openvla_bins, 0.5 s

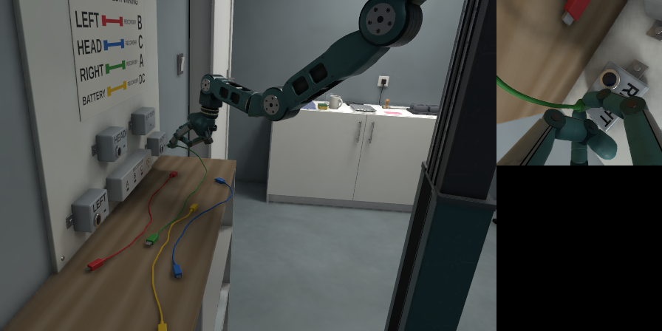R -243 -66 1251, -77 59 23, -63 -73 -25, 22, tips 0 29 104, 13 7 149, -12 7 149. Base. Camera 455, 6 -94 -35

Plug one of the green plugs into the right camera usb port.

126 128 128 130 129 129 11 128 128 128 128 128 128 128 128 128 128 128 128
